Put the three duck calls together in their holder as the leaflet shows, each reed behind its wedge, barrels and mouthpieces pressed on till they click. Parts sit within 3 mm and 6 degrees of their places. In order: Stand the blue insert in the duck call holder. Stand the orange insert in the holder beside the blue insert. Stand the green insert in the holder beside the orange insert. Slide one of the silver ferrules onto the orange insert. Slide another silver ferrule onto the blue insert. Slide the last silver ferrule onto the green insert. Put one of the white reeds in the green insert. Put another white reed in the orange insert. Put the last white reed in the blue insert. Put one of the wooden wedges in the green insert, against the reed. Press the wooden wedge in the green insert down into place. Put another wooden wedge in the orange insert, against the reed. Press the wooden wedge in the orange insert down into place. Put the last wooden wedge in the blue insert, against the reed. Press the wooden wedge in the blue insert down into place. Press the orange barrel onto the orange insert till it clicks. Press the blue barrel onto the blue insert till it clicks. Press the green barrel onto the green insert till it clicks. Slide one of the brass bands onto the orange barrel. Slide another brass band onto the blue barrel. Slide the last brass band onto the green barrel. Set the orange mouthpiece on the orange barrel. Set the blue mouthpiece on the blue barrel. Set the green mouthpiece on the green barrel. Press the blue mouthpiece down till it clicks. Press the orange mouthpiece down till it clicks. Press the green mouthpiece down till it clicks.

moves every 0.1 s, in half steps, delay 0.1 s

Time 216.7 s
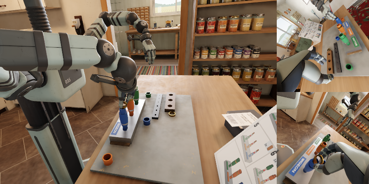C527 R478577372474596507527500596026t513520604i520559605m505558606r492536548e430510306 L509562461501600500463500593039t512487605i520435606m505435605r491466555e444505522

hold
hold
R499500497502500497500t499508498
R500504496503500495500
R499506497
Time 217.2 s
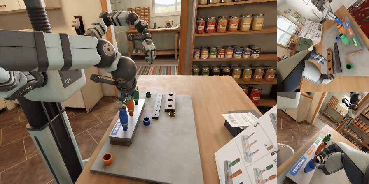C527 R479577371475596508527500596026t513520604i520559605m505558606r492536548e430510305 L509562461501600500463500593039t512487605i520435606m505435605r491466555e444505522

R498506499501500498500
R497504501
R496504500
R493502500
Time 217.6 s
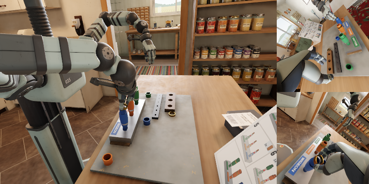C527 R479578371476597509527498596026t512519604i520559605m505558606r492536548e430511305 L509562461501600500463500593039t512487605i520435606m505435605r491466555e444505522

R490502501499500497500t501508499
R490500501497500486500
R490500501494500475500
R490502501492500467500
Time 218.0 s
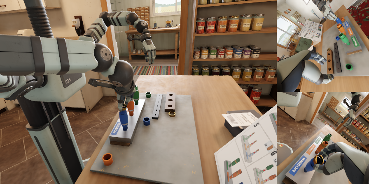C527 R478579371480598508527498596027t512519604i520558605m505558606r492536548e429511304 L509562461501600500463500593039t512487605i520435606m505435605r491466555e444505522

R490504501492500467500
R493506500493500477500
R496508500497500486500
R498514499499500495500
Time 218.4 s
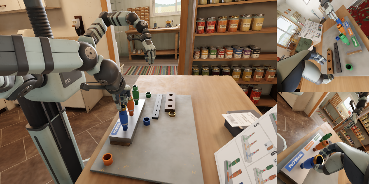C527 R477580372500600502527498596027t512519605i520558605m505558606r492536548e423510301 L509562461501600500463500593039t512487605i520435606m505435605r491466555e444505522

R500518500
R500516500
R498512499t502509498
hold
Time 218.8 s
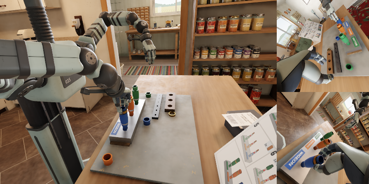C527 R477583372503600502527498596027t512519605i520558605m505558606r492536548e424511301 L509562461501600500463500593039t512487605i520435606m505435605r491466555e444505522

hold
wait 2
Rt500504499i500498499m500498499
Rt499500500i500499500m500499500
Rt500499500i500501500m500501500
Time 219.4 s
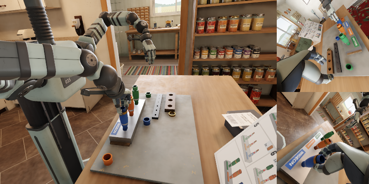C527 R477584372503600502527498596027t513519604i520559605m505558605r492536548e424511301 L509562461501600500463500593039t512487605i520435606m505435605r491466555e444505522

hold
Rt500499500i500501500m500502500
Ri500502500
Rt500495500i500505500m500505500
Rt500496500i500505500m500506500r500499503
Ri500503500r500499504
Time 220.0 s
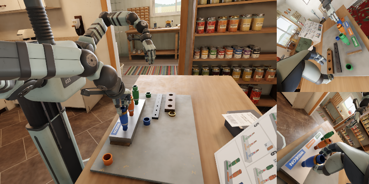C527 R477584372503600502527498596035t513515605i520563605m505562606r492536548e424511301 L509562461501600500463500593039t512487605i520435606m505435605r491466555e444505522

Rm500502500r500499505
Rr500499504
Rr500499503
R498486499
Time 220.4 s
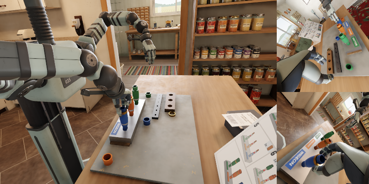C527 R477584372503600502527498596039t513513605i520565605m505565606r492534554e424511301 L509562461501600500463500593039t512487605i520435606m505435605r491466555e444505522

R498464499r500500501
R515454509500508500500
R543462526500520500500
R563476538500530500500
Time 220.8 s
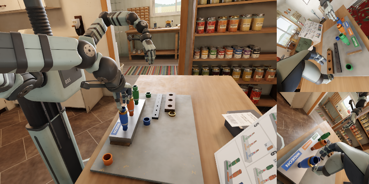C527 R480578373503600502531498595039t513513605i520565605m505565606r492534555e423509302 L509562460501600500463500593039t512487605i520435606m505435605r491466555e444505522

R568486541500536500500
R567492540500540500500
R561496535501540498500e547496542
R557496533501538498500e545498541
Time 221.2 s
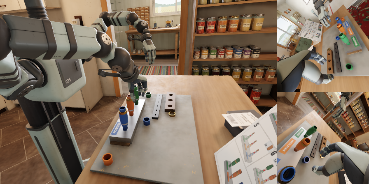C527 R494575381502600501555498584039t513513605i520565605m505565606r492534555e433505311 L509562461501600500463500593039t512487605i520435606m505435605r491466555e444505522

R554498530501538498500
R553498532501540498500
R554502530500540500500
R554504530502538501500
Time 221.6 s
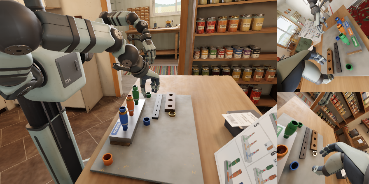C527 R506575388502600501576498565039t513513605i520565605m505565606r492534555e442503320 L509562461501600500463500593039t512487605i520435606m505435605r491466555e444505522

R552510529502538501500
R551518528500540500500
R550524530501540498500
R546532528501538498500
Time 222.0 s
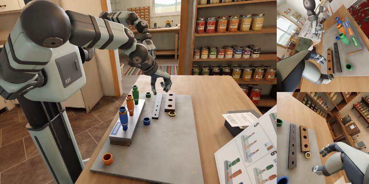C527 R518578394501600501591499542039t513513605i520565605m505565606r492534555e450503333 L509562461501600500463500593039t512487605i520435606m505435605r491466555e444505522

R544542524500538500500
R539552521500538500500
R534564518500540500500e537552567
R525572513500534500500e533560557
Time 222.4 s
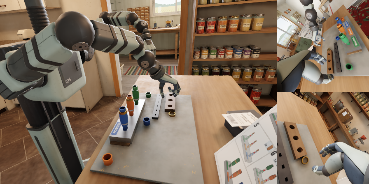C527 R527586399501600501598499519039t513513605i520565605m505565606r492534555e458509348 L509562461501600500463500593039t512487605i520435606m505435605r491466555e444505522

R515576509500524500500
R510570503501514498500
R502554501
R498534499
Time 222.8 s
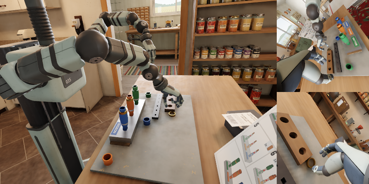C527 R531603401501600501600499499039t513513605i520565605m505565606r492534555e464520357 L509562461501600500463500593039t512487605i520435606m505435605r491466555e444505522

R498514499500500500500
hold
hold
hold
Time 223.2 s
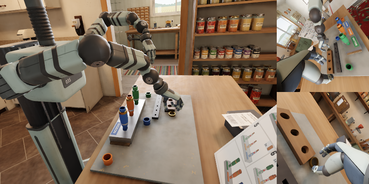C527 R531606402501600501600499499039t513513605i520565605m505565606r492534555e464523358 L509562461501600500463500593039t512487605i520435606m505435605r491466555e444505522

R497512498
R496528495
R496534495
R498524499
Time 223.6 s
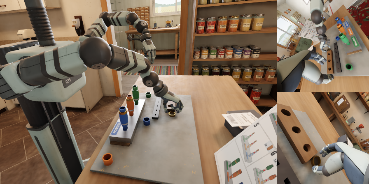C527 R531610401501600501600499499039t513513605i520565605m505565606r492534555e465525358 L509562461501600500463500593039t512487605i520435606m505435605r491466555e444505522

R498514499
hold
hold
hold
hold
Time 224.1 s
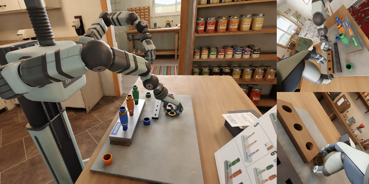C527 R531613401501600501600499499039t513513605i520565605m505565605r492534555e465527359 L509562461501600500463500593039t512487605i520435606m505435605r491466555e444505522

Rm500500499
Rt500504500i500497500m500496500
Rt500505500i500495500m500495500
hold
Rt499505500i500495500m500495500
Rt499505500i500495500m500495500
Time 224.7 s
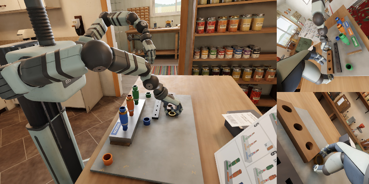C527 R531613401501600501600499499031t513517605i520560605m505561605r492534555e465527359 L509562461501600500463500593039t512487605i520435606m505435605r491466555e444505522

Rt500505500
Rt500504499i499500500m500499499
Rt500508498i499498499m500498498r500500498
hold
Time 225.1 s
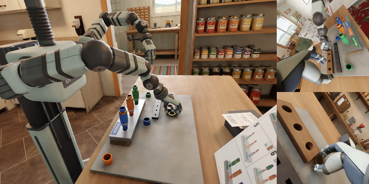C527 R531613401501600501600499499028t513518605i520558605m505558605r492534555e465527359 L509562461501600500463500593039t512487605i520435606m505435605r491466555e444505522

Rt500509498i500496499m500495499r500500497
Rt501508499
Rr500500498
Rr500500498
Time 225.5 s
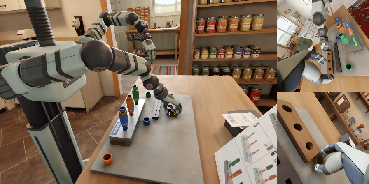C527 R531613401501600501600499499027t513519604i520558605m505558605r492534552e465527359 L509562461501600500463500593039t512487605i520435606m505435605r491466555e444505522

R496488500
R496468500r500500498
R494438499503496499500
R491412499506490501500
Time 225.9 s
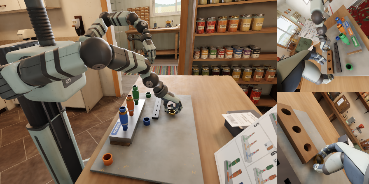C527 R531609401501600501600499499027t513519605i520558605m505558605r492534550e465525358 L509562461501600500463500593039t512487605i520435606m505435605r491466555e444505522

R483396501511484502500r500501499e478442459
R474392505512482503500e473446451
R461396511514480504500
R447406517516478505500
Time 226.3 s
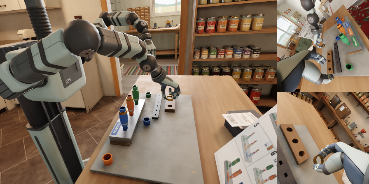C527 R527588402499600508599500510027t513519605i520558605m505558605r492535549e460513350 L509562461501600500463500593039t512487605i520435606m505435605r491466555e444505522

R429424525517476503500
R413448532517476503500
R401472536516478505500
R398492537514480504500
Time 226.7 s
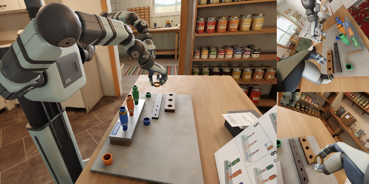C527 R512574409494598519596500527027t513519605i520558605m505558605r492535549e453505340 L509562461501600500463500593039t512487605i520435606m505435605r491466555e444505522

R404504535512482503500e492504474
R415508533509488501500e498506487
R431512526504494500500
R452516518
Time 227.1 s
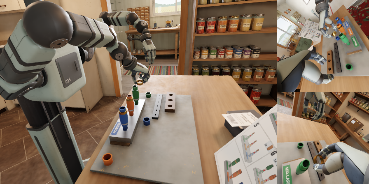C527 R493574417491596526593499537027t513519605i520558605m505558605r492535549e451504334 L509562461501600500463500593039t512487605i520435606m505435605r491466555e444505522

R470514510
R486508503
hold
hold
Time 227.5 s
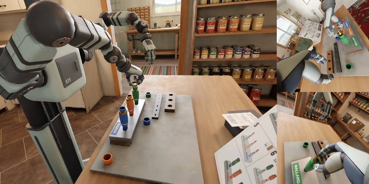C527 R488577419490596526593499537027t513519605i520558605m505558605r492535549e451504336 L509562461501600500463500593039t512487605i520435606m505435605r491466555e444505522

hold
R501500498
R503502499
R501504498
R498504499
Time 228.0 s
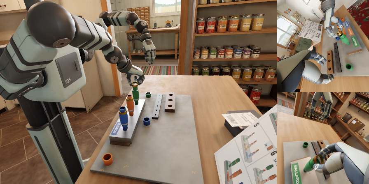C527 R489577419490596526593499537027t513519605i520558605m505558605r492535549e451504336 L509562461501600500463500593039t512487605i520435606m505435605r491466555e444505522

R497504498
R496506500
R496504502
R495500504497500501500
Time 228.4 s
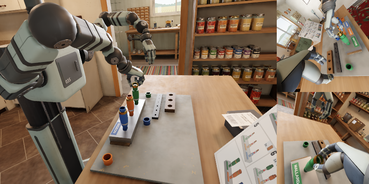C527 R489578419490596526593499538027t513519605i520558605m505558605r492535549e452505336 L509562461501600500463500593039t512487605i520435606m505435605r491466555e444505522

R494498506487500494500
R494500506476500490500
R493500508471500487500
R494502506471500487500
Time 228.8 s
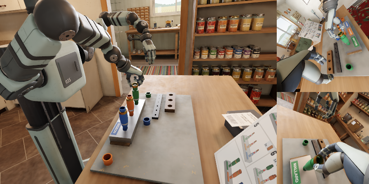C527 R488579420494599515593500538027t513519605i520558605m505558605r492535549e452501342 L509562461501600500463500593039t512487605i520435606m505435605r491466555e444505522

R496504502478500489500
R498508499485500493500
R500512496
R498516496
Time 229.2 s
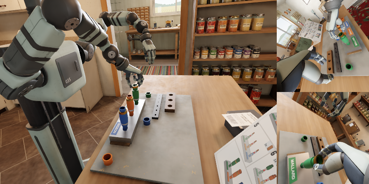C527 R488580421500600501592500538027t513519605i520558605m505558605r492535549e451497354 L509562461501600500463500593039t512487605i520435606m505435605r491466555e444505522

R497516498
R496512500
R497506501
hold
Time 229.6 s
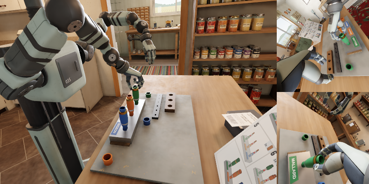C527 R488584420500600501593500538027t513519605i520558605m505558605r492535549e452498355 L509562461501600500463500593039t512487605i520435606m505435605r491466555e444505522

hold
hold
Rt500504499i500498500m500498499
Rt499500500i500499500m500499500
Rt500499500i500501500m500501500
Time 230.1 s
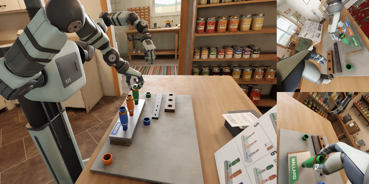C527 R488584421500600501592500538027t513518605i520558605m505558605r492535549e452498355 L509562461501600500463500593039t512487605i520435606m505435605r491466555e444505522

hold
Rt500499500i500502500m500501500
Ri500502500m500502500
Rt500495500i500505500m500505500
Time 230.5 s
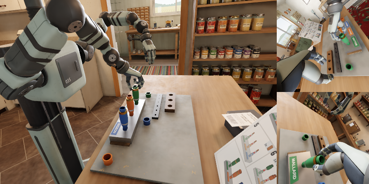C527 R488584421500600501592500538031t513517605i520560605m506560606r492535549e452498355 L509562461501600500463500593039t512487605i520435606m505435605r491466555e444505522

Rt500496500m500506500r500499503
Ri500504500m500504500r500499505
hold
Rr500500504
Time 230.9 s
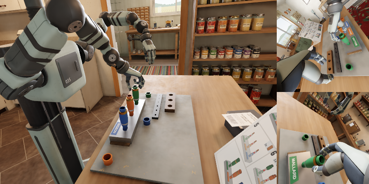C527 R488584421500600501592500538039t513513605i520565605m506565606r492534552e452498355 L509562461501600500463500593039t512487605i520435606m505435605r491466555e444505522

hold
R497498498
hold
R497486498
R497464498e492490490
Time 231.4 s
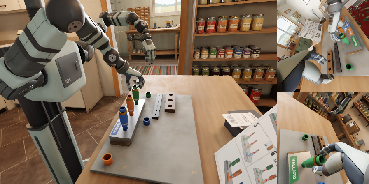C527 R488583420500600501592500538040t513513605i520565605m506565606r492534555e452498355 L509562461501600500463500593039t512487605i520435606m505435605r491466555e444505522

R491454476500498500500t500501500
R481460439500492500500
R472472408500486500500
R469486392500482500500
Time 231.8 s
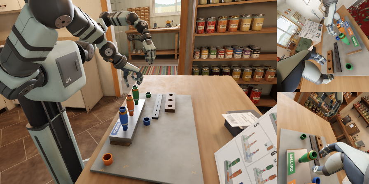C527 R486575413500600501591499542040t513513605i520565605m506565606r492534555e448495347 L509562461501600500463500593039t512487605i520435606m505435605r491466555e444505522

R466496390502480501500
R466500390501478503500e440542368
R467500393499476502500
R467500393499474502500
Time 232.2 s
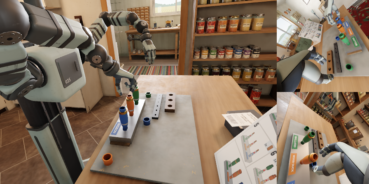C527 R479575390500600501584499555039t513513605i520565605m506565606r492534555e437499320 L509562461501600500463500593039t512487605i520435606m505435605r491466555e444505522

R466500390500472500500
R466500390502472501500
R467500389502474501500
R468500391499474502500
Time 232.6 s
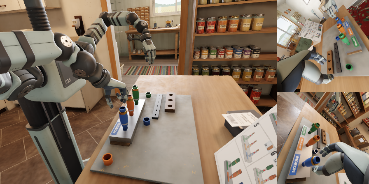C527 R472575368500600502572499570039t513513605i520565605m506565606r492534555e417511298 L509562461501600500463500593039t512487605i520435606m505435605r491466555e444505522

R467510396499474502500
R469528401499476502500
R474552416500478500500
R481578439500480500500
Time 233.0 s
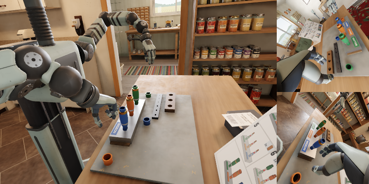C527 R466579347499600502559499581039t513513605i520565605m506565606r492534555e399525289 L509562460501600500463500593039t512487605i520435606m505435605r491466555e444505522

R489590461500484500500
R494586480498490499500
R496572491
R497554498
